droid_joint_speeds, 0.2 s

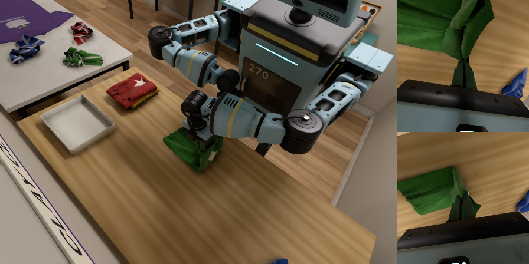R joints 98 27 -97 131 -115 78 108, 323 -30 175, 17 21 -96, 0 98 21, 5. L joints 102 0 -97 75 90 -94 -104, 453 -23 175, -8 20 -98, 1 98 20, 3. Torso joints 483. Base. Camera 843 240 844, -51 -37 -78, -68 72 10

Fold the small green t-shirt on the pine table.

[0.00, -0.02, 0.00, -0.01, 0.01, 0.00, -0.02, 1.00, 0.00, 0.02, 0.00, 0.02, 0.00, 0.00, 0.00, 0.95, 0.000, 0.000, 0.000, 0.00]
